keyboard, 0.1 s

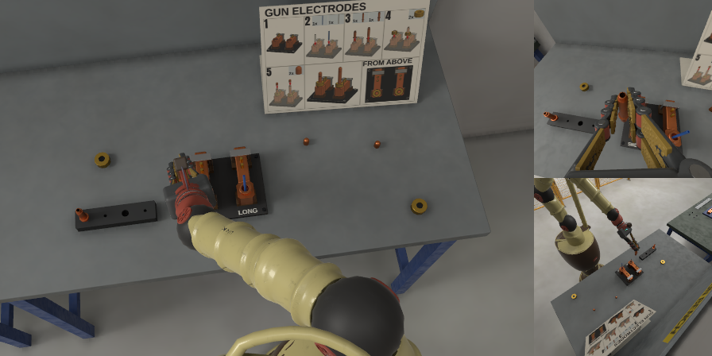R -194 1180 524, -26 65 71, 94 1 34, 15. Camera 1428, 0 92 39, 100 0 0

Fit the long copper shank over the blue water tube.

> d22 r8 w4 x7
